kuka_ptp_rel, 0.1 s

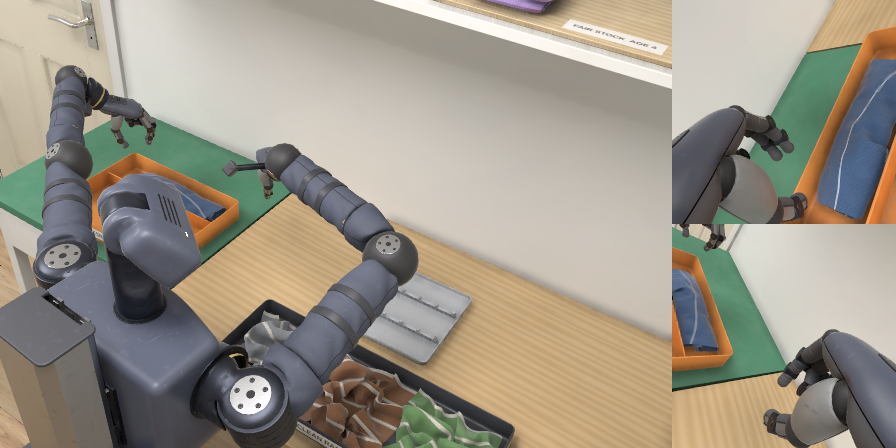R joints 107 6 -90 85 76 -50 40, 547 188 223, 17 20 -97, 62 74 26, 14, tips 15 26 125, 15 67 125, 6 43 74, -10 40 66, -21 39 59. L joints 94 55 -56 9 98 -90 -80, 564 646 139, 12 -6 -99, -81 56 -13, 42, tips 15 -18 124, 24 -75 125, 6 -75 125, -10 -40 66, -22 -39 60. Torso joints 545. Camera -437 -707 1183, 64 45 -62, 61 -79 5

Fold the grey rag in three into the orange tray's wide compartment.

R: PTP_REL {A1 0.02, A2 0.27, A3 0.01, A4 0.42, A5 -0.09, A6 -0.06, A7 0.17}
R: GRIP(14.6)
R: SET_thumb({thumb_x -0.1, thumb_y -1.0, thumb_z 0.0})
R: SET_index({index_x -1.1, index_y 0.7, index_z 0.0})
L: PTP_REL {A1 -0.98, A2 0.76, A3 0.41, A4 1.97, A5 0.47, A6 0.01, A7 0.84}
L: GRIP(40.9)
L: SET_thumb({thumb_x -0.1, thumb_y -2.0, thumb_z 0.0})
L: SET_index({index_x 0.0, index_y 2.0, index_z 0.0})
L: SET_middle({middle_x 0.1, middle_y 1.3, middle_z 0.0})
